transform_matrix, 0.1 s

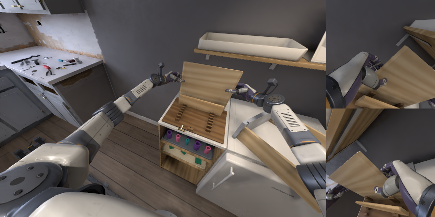R 814 -124 204, 15 96 -25, 99 -16 0, 36, tips 15 21 125, 21 72 125, 4 72 126, -12 73 122, -27 75 109. L 829 169 204, 34 -90 -26, -94 -35 0, 36, tips 15 -21 124, 21 -72 126, 4 -72 126, -13 -73 122, -28 -75 109. Base. Head 22 43. Camera 127 31 576, 68 27 -68, 37 -93 0
right matrix: 0.043 0.987 0.152 0.814 0.250 -0.158 0.955 -0.124 0.967 -0.003 -0.253 0.204; gripper: 0.036; thumb: 0.015 0.021 0.125; index: 0.021 0.072 0.125; middle: 0.004 0.072 0.126; ring: -0.012 0.073 0.122; little: -0.027 0.075 0.109
left matrix: 0.093 -0.935 0.342 0.829 -0.243 -0.354 -0.903 0.169 0.965 0.001 -0.261 0.204; gripper: 0.036; thumb: 0.015 -0.021 0.124; index: 0.021 -0.072 0.126; middle: 0.004 -0.072 0.126; ring: -0.013 -0.073 0.122; little: -0.028 -0.075 0.109
base: 0.000 0.000 0.000
head: 0.382 0.749

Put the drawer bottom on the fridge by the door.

right matrix: 0.043 0.987 0.154 0.817 0.250 -0.160 0.955 -0.105 0.967 -0.003 -0.253 0.199; middle: 0.004 0.072 0.125; little: -0.028 0.074 0.109
left matrix: 0.094 -0.934 0.343 0.834 -0.244 -0.356 -0.902 0.157 0.965 0.001 -0.261 0.201; thumb: 0.015 -0.022 0.125; index: 0.021 -0.073 0.126; ring: -0.013 -0.073 0.121
